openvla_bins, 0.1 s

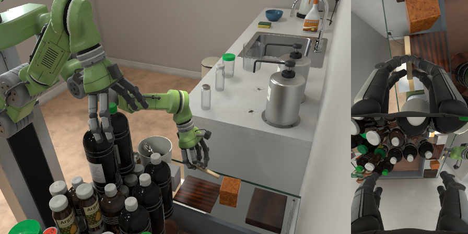R -126 6 730, 35 85 39, 44 -51 74, 126, tips 18 -74 147, 18 74 147, -18 74 147, -18 -74 147. L 88 172 1101, 33 88 33, -57 47 -67, 0, tips 18 6 146, 18 -7 146, -18 -13 146, -18 14 147. Camera 830, -4 -83 -55

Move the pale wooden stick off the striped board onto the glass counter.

128 128 128 128 128 128 255 128 128 128 128 128 128 128 128 128 128 128 128 126 130 139 129 128 130 0 128 128 128 128 128 128 128 128 128 128 128 128
